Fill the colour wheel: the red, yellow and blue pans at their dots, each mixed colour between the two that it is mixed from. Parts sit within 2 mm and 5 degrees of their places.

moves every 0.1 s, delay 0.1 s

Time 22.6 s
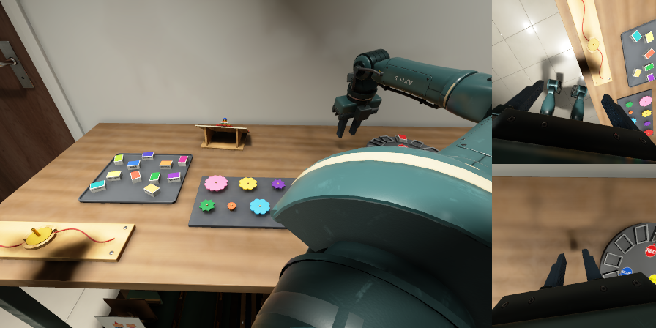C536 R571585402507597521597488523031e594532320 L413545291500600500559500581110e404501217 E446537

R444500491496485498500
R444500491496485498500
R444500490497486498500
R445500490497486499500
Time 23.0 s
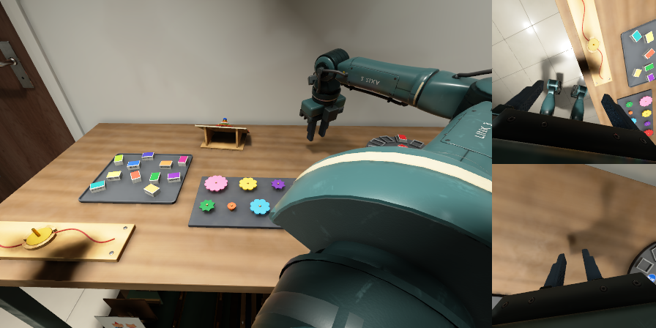C536 R547585398507598518589486544031e588533328 L413545291500600500559500581110e404501217 E446537

R444500489497485499500
R445501489497485499500
R445501489497486499500
R446500489497486499500
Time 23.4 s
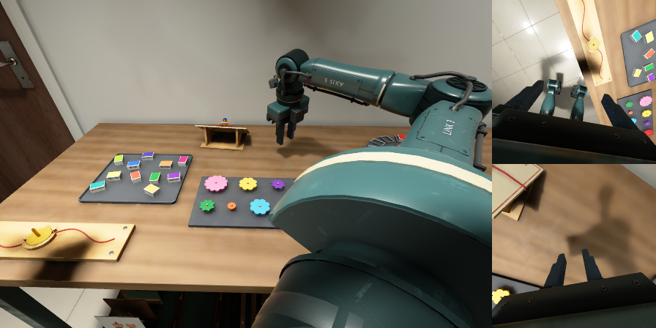C536 R523585393505599515577487563031e577538339 L413545291500600500559500581110e404501217 E446537

R446500488497485499500
R444500488497485499500
R446500488498486499500
R446500487498486499500e459509518
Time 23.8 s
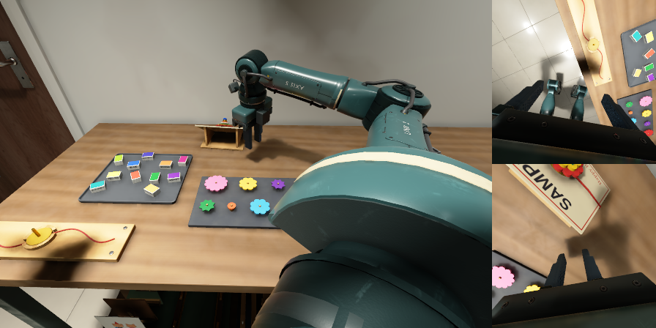C536 R499585388504599512561488578031e561544348 L413545291500600500559500581110e404501217 E446537

R446500486498485499500
R445499486497485500500
R445501486497486500500
R445500486498486500500
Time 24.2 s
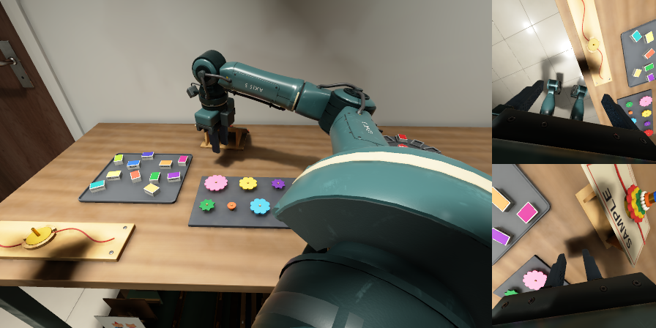C536 R476585382503600509542491590031e541547354 L413545291500600500559500581110e404501217 E446537

R446500485498485500500
R447500485498485500500
R446500484498486500500
R447500484498486500500
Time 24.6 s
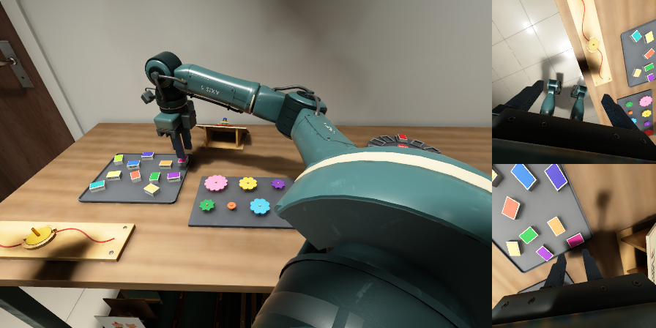C536 R449585374502600505519494598031e519548354 L413545291500600500559500581110e404501217 E446537

R446500484498485501500
R446501484498485501500
R447502485498486501500
R451506486498486501500
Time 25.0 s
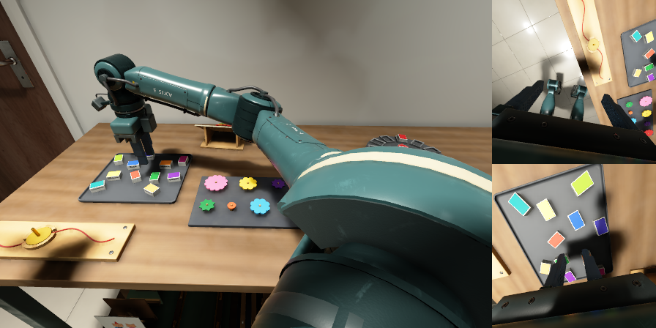C536 R429585368501600502500498600031e497546348 L413545291500600500559500581110e404501217 E446537

R459511488499487501500
R471512491499490501500
R484508495499494501500
R493504499500497501500
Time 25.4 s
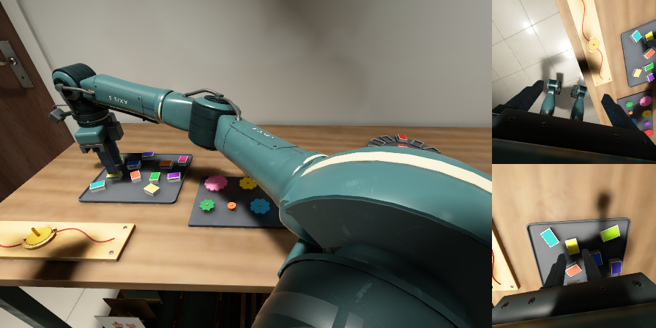C536 R413589363501600500482500598031e484545340 L413545291500600500559500581110e405501217 E446537

hold
hold
hold
R500500500
hold
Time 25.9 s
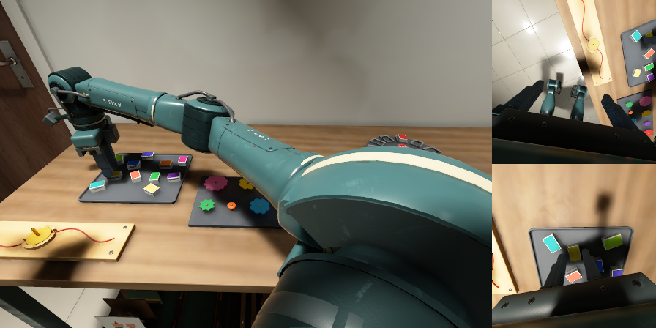C536 R412590363500600500481500598031e483545339 L413545291500600500559500581110e404501217 E446537

hold
R500503501
R500507501500501500500
R500510500
R500509500
R500505501
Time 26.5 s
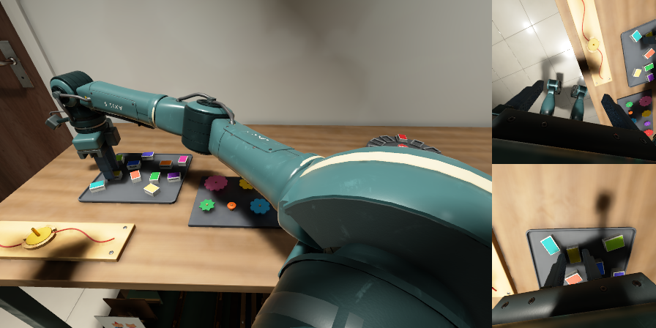C536 R412593363500600500482500598031e483547339 L413545291500600500559500581110e404501217 E446537

hold
R500500500
hold
R500500500500500500496
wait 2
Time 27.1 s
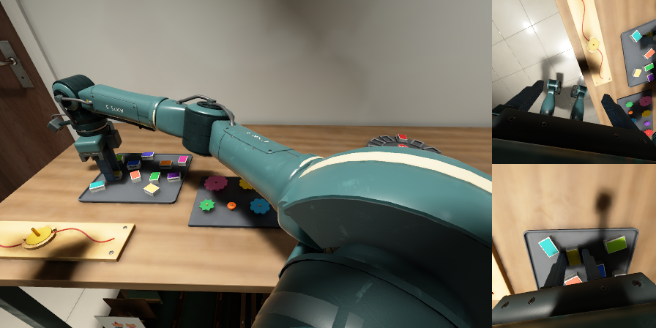C536 R412594363500600500482500598027e483547339 L413545291500600500559500581110e404501217 E446537

R500500500500500500496
hold
R500500500500500500496
hold
